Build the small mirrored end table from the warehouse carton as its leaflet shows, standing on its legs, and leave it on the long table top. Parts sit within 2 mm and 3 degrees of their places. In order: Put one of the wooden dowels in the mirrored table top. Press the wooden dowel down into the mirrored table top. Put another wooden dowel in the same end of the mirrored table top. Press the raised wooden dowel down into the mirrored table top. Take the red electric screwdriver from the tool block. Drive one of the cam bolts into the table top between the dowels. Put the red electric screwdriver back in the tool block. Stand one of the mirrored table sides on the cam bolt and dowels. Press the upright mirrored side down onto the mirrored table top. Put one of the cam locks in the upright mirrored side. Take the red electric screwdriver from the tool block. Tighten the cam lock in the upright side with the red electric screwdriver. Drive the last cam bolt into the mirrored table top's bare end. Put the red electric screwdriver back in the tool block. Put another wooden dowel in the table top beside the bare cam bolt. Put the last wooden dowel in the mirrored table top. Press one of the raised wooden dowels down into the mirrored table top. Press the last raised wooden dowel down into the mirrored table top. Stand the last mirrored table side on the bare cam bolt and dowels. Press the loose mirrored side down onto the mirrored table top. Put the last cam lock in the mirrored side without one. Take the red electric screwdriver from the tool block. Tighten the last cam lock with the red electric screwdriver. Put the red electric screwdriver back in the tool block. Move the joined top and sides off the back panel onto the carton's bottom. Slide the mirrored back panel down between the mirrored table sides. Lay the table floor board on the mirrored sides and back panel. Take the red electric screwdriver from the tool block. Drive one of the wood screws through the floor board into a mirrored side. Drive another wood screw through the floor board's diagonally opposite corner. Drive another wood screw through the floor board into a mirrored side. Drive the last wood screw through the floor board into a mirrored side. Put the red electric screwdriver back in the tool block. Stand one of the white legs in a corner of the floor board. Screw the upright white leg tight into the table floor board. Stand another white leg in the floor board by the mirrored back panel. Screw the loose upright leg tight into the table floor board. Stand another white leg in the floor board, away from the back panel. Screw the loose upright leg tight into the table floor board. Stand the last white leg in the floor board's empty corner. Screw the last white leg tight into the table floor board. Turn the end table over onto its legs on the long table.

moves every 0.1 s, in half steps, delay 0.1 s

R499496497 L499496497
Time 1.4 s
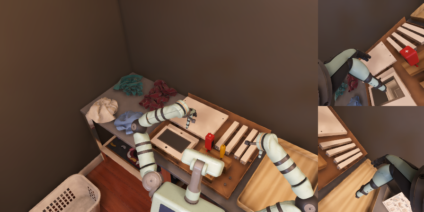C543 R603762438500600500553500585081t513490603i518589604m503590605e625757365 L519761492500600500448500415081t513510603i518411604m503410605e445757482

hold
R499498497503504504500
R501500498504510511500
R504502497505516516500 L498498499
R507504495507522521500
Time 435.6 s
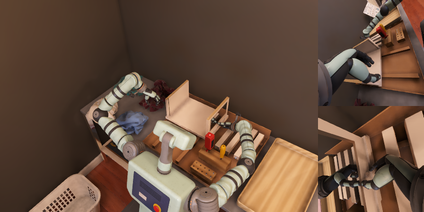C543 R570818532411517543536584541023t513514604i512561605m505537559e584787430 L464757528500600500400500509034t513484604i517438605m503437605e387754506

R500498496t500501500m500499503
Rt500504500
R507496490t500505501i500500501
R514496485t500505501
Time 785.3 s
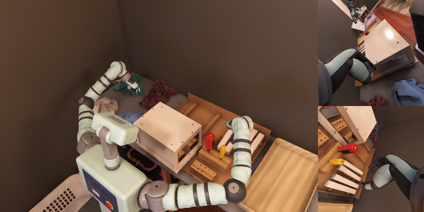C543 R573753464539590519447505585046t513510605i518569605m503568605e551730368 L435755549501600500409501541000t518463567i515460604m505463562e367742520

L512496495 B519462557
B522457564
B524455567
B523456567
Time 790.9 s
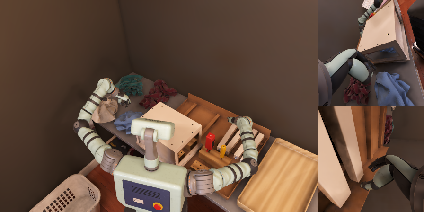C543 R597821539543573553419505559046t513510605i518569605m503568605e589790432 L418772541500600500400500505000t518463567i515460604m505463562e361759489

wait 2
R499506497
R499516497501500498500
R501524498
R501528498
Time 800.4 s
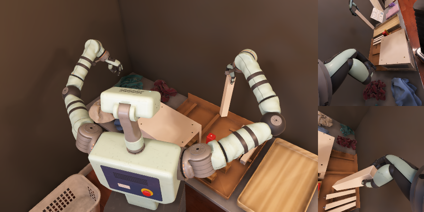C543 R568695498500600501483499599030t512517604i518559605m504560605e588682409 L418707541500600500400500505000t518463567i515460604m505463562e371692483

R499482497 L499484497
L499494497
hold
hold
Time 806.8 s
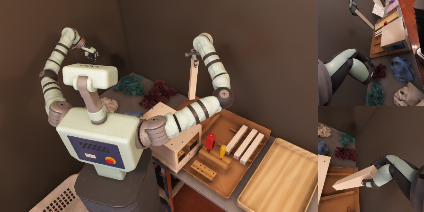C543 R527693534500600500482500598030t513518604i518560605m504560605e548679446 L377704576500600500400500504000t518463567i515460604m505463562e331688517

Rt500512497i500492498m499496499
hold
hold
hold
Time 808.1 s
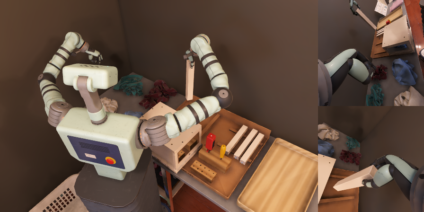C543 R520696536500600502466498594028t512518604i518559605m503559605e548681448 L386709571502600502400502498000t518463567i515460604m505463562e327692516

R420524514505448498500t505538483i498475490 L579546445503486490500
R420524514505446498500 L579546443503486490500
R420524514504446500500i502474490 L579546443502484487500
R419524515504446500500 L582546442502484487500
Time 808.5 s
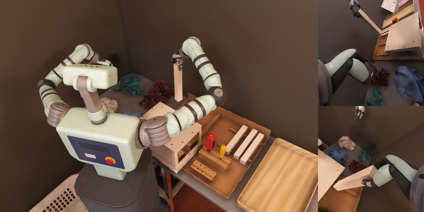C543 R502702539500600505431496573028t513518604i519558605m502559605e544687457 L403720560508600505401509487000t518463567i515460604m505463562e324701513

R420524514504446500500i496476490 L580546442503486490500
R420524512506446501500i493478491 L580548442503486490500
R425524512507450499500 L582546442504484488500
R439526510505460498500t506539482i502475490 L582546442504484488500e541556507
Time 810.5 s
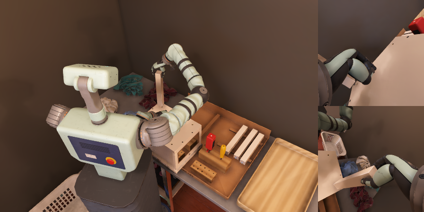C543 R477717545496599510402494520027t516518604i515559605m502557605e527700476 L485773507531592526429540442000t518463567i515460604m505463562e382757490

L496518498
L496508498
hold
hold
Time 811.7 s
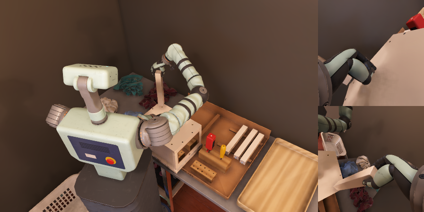C543 R476717545496599510402494520028t510519604i515559605m502559605e527700476 L485777507532591526429541443000t518463567i515460604m505463562e381757489

hold
hold
R498498495 L496504498
R499500493 L495510497500498500500
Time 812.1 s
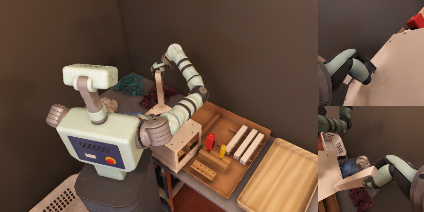C543 R476717545496599510402494520028t509519604i515559605m502559605e527700476 L485777507532591526429541443000t518463567i515460604m505463562e381757489

R499500493 L495512497
R496500494 L497512496
R497500496 L496512498
R497498496 L496512498i499496501
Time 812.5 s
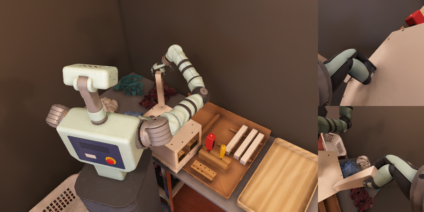C543 R476718544496599510402494520028t509519604i515559605m502559605e528700475 L485780507531591526430541442000t518463567i515460604m505463562e380758488

Rt506538483 L496516498i500501500
L498518499i499497501
L501518503i500504499
hold
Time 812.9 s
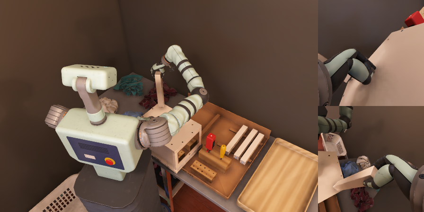C543 R476718544496599510402494520028t509519604i515559605m502559605e528701475 L484780506533591527430542442000t518463567i514456606m505463562e380758488

hold
Li501505498
R502496501t507538483 Li501504499
hold
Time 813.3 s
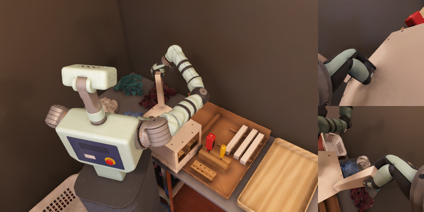C543 R476719544496599510402494520028t509519604i515559605m502559605e528701475 L484780506533591527430542442000t518463567i514458605m505463562e380758488

hold
Li500505498
hold
R504496502 Li501505498
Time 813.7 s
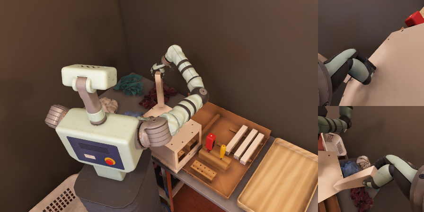C543 R476719544496599510402494520028t510519604i515559605m502559605e528701475 L484780506533591527430542442000t518463567i514458605m505463562e380758488

R505498503
hold
Li500504499
Li501506498
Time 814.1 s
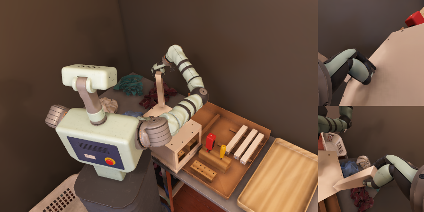C543 R477719544496599510402494520028t510519604i515559605m502559605e528701475 L484780506533591527430542442000t518463567i514458605m505463562e380758488

Li501505498
Li501507497
R502498501
R502502501 Li501506498
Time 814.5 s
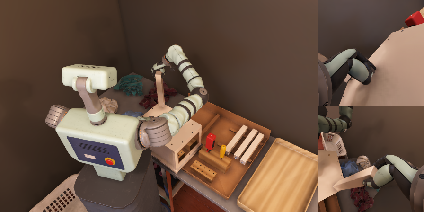C543 R477719544496599510402494520028t510519604i515559605m502559605e528701475 L484780506533591527430542442000t518463567i514458605m505463562e380758488

R500504500 Li501507497
R500504500 Li501506498
R501502498t507538483 Li501507497
R501500498
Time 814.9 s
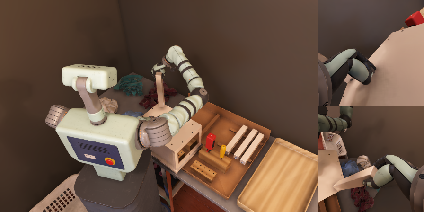C543 R477720544496599510402494520028t510519604i515559605m502559605e528702475 L484780506533591527430542442000t518463567i514459605m505463562e380758488

hold
Li501508497
Li501506497
Li501507497
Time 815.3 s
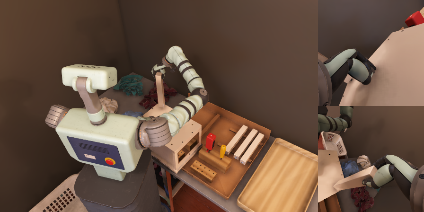C543 R477720544496599510402494520028t512519604i515559605m503559605e528702475 L484780506533591527430542442000t518463567i514459605m505463562e380758488

Li502508496
Li502509496
hold
hold
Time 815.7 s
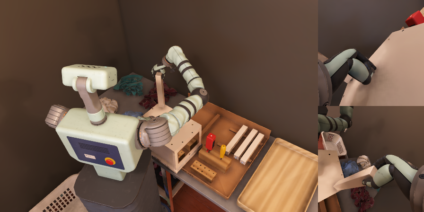C543 R477720544496599510402494520028t512519604i515559605m503559605e528702475 L484780507533591527430542442000t518463567i515458605m505463562e380758488

R497502501 Li501511496
R494504504500496500500 Li501512495
R496504503500482500500 Li502513494
R501504503500468500500
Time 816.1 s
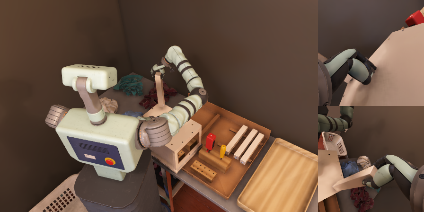C543 R476720545496599510402494517028t512519604i515559605m503559605e527702476 L484780507533591527430542442000t518463567i516459605m505463562e380758488

R504504502500460500500
R504504502500462500500
R500504500500476500500
R498504499498498499500
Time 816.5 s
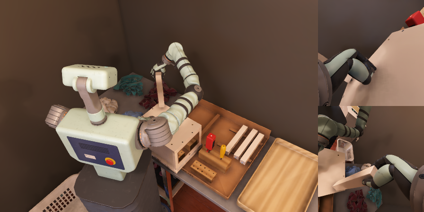C543 R476720545493599509401494491028t512519604i515559605m502559605e522700480 L485780507533591527430542442000t518463567i514460604m505463562e380758488

R498504499498540499500 Li503513494
R497504501500578500500
R498504499502594501500
R497504501501598503500
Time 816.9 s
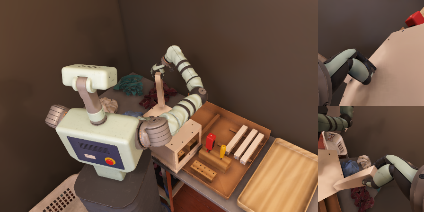C543 R476720545498599510404495528027t512519604i515559605m503559605e527701476 L485780506533591527430542442000t518463567i514460605m505463562e380758488

R496504503501598503500t504538483i502473489 Li503514493
R494506504501598503500e515478487
R496506504501598503500
R496504504500598500500 Li503513493
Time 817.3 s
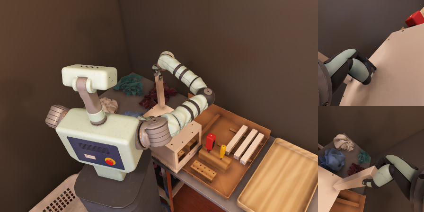C543 R475721545505599509449494586027t511519604i513559605m502558605e534697470 L485780506533591527430542442000t518463567i514460605m505463562e380758488

R497504505500598500500i504472488m501487495
R498504508502600501500 Li503513494
R499504506501600498500 Li502511495
R502506505501598498500i502473489
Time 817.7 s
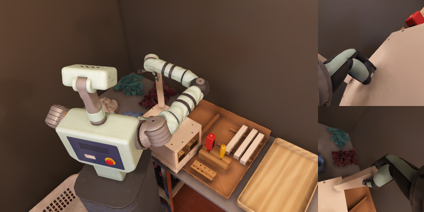C543 R475721546509600504521494598027t511519604i515558605m502559605e528687476 L485780506533591527430542442000t518463567i514460604m505463562e380758488

R502506505501598498500 Li503512494
R504504504501598498500 Li502512494
R507506504499600497500i500475490
R505506503499592497500e400446522 Li502512495
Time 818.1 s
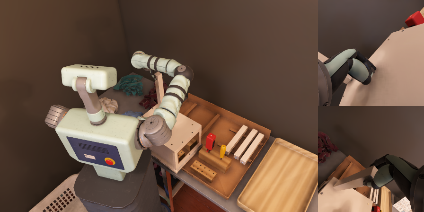C543 R476721547509599496587494550027t509519604i517558605m502559605e505671486 L485780506533591527430542442000t518463567i514459604m505463562e380758488

R503504504501556498500 Li502511495
R501502503501520498500
R504500500500504500500e489490499 Li501515493
R507496495e492486498
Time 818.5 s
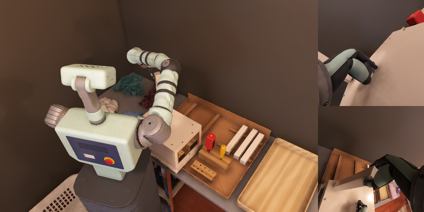C543 R475721548509599493596493527028t509519604i516558605m502559605e497666487 L484780507533591527431542442000t518463567i519459605m505463562e380758488

R507492495e495488497
R503490499e493488496 Li504514493
R499488502
hold
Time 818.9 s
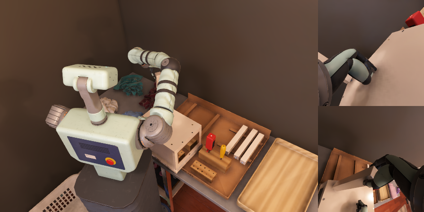C543 R476720547508599493596494527028t510519604i516558605m502559605e495664487 L485780507533591526430542442000t518463567i515462604m505463562e380758488

hold
Rt508538483
hold
R499488497
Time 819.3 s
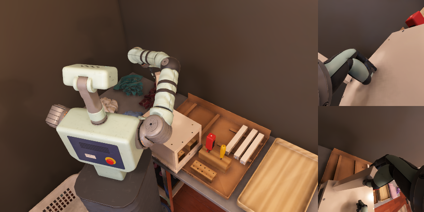C543 R476720547508599493596494527028t511519604i516559605m502559605e495663486 L485780507533591526430542442000t518463567i515462604m505463562e380759488

Li503512494
hold
hold
R499496497500500500500
hold
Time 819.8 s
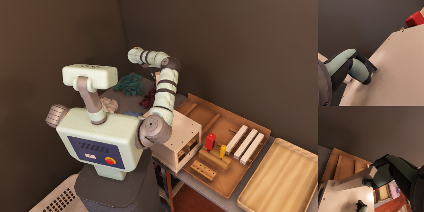C543 R476720547508599493596494527028t512518604i516559605m502559605e495663486 L485780507533591526430542442000t518463567i515462604m505463562e380759488

Li503512494
Li503512494
hold
R500496500
hold
Li503511494
hold
Li503512494
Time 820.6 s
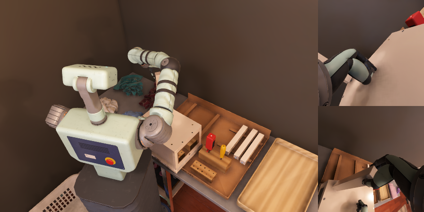C543 R476720547508599493596494527028t512519604i516559605m502559605e496663487 L485780506533591526430542442000t518463567i515462604m505463562e380759488

Li504513493
hold
Li504514493
R500498500t504535485m501488495 Li504513494
Rt501517496i501489497m500495498
Rt500499500i500501500m500501500
Li503511494
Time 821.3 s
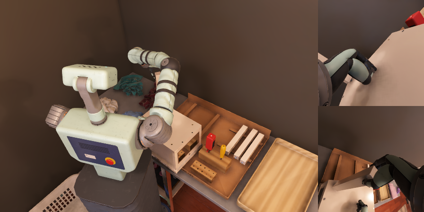C543 R476720547508599493596494527029t512518604i517559605m502559605e495664487 L485780506533591526430542442000t518463567i515462604m505463562e380759488

Rt500499500i499502500m500502500
Rt500499500i500502500m500502500
Rt501497500i500504500m500504500
Rt501492500i501508500m500509500
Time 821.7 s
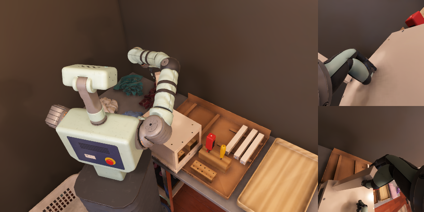C543 R476720547508599493596494527033t512515605i516562606m502561605e495664487 L485780506533591526430542442000t518463567i515461604m505463562e380759488

Rt501488500i501513500m501513500
Rt500486500i501516500m501516500
Ri501510500m501510500
hold
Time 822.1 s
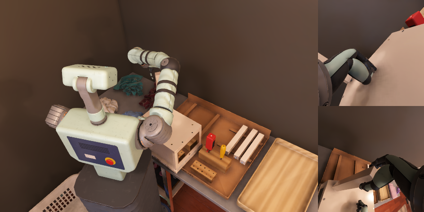C543 R476720547508599493596494527057t513505605i517575606m503574605e495664487 L485780506533591526430542442000t518463567i515461604m505463562e380759488

Rt500498500
hold
hold
R500494496504502504500
R500488491509504509500
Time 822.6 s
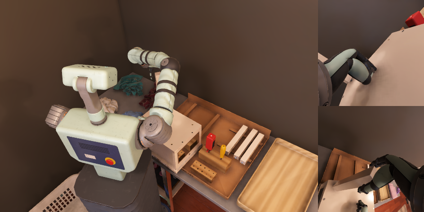C543 R476720547507600495596495526067t512499605i518579606m503579605e496663486 L485780506533591526430542442000t518463567i515461604m505463562e380759488

R500490491508500511500
R501494494507494508500
R501498498504464506500 Li503511495
R500498500501426503500
